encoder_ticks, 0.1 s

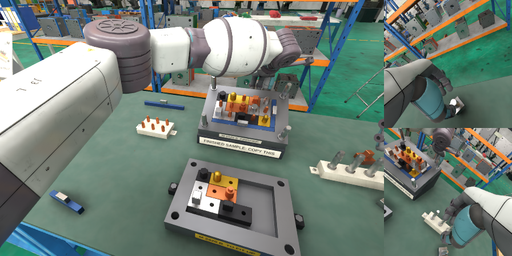R joints 158 78 -106 131 79 -70 46, 617 -302 172, 0 0 -100, 98 18 0, 27, tips 21 34 154, 34 81 155, 9 82 155. L joints 133 10 -100 65 64 -77 80, 976 -51 70, -1 -1 -100, -94 -35 1, 33, tips 21 -31 153, 34 -85 154, 9 -85 155. Torso joints 282. Base. Camera 260 25 424, 76 23 -61, 29 -96 0
3846,2935,840,3540,2947,1248,2570,27,21,34,154,34,81,155,9,82,155,3564,2167,913,2790,2778,1175,2956,33,21,-31,153,34,-85,154,9,-85,155,282,0,0,2048

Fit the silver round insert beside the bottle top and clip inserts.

3846,2934,840,3540,2947,1248,2570,27,21,34,154,34,82,155,9,82,155,3561,2167,912,2793,2774,1172,2966,33,21,-31,153,34,-85,154,10,-84,154,282,0,0,2048
